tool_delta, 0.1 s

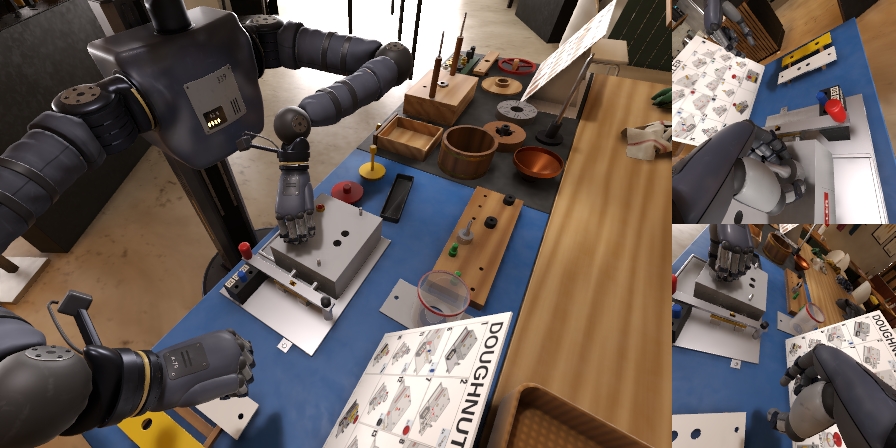R -174 458 133, 0 100 0, 84 0 54, 18, tips 15 24 124, 15 70 125, 6 44 74, -10 40 66, -21 38 59. L -122 524 449, 1 100 -1, 5 1 100, 27, tips 23 -26 124, 21 -70 125, 3 -66 125, -13 -64 122, -28 -66 109. Base. Camera 625, -4 75 66, 100 5 0

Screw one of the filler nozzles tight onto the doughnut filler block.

R500500500500500500501t500499500i500500500m500500500r500500500l500500500 L502499499500500501505t499502500i500496500m500496500r500495500l500495500 B500500500
